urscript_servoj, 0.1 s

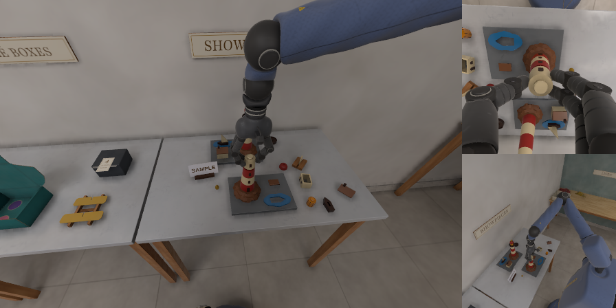R joints 120 26 -109 126 -70 19 91, 584 -44 204, -1 0 -100, -12 99 0, 31, tips 0 -27 176, 15 27 178, -15 25 178. Torso joints 630. Base. Camera 139 0 650, 72 4 -69, 5 -100 0
servoj([2.0982, 0.4602, -1.9106, 2.1930, -1.2213, 0.3338, 1.5881])
rq_move(203)
set_thumb([0.000, -0.027, 0.176])
set_index([0.015, 0.027, 0.178])
set_middle([-0.015, 0.025, 0.178])
set_torso([0.630])
set_base([0.000, 0.000, 0.0000])

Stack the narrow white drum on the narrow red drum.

servoj([2.0890, 0.4595, -1.9138, 2.1951, -1.2190, 0.3217, 1.5900])
rq_move(228)
set_thumb([0.000, -0.020, 0.174])
set_index([0.015, 0.021, 0.177])
set_middle([-0.015, 0.021, 0.177])
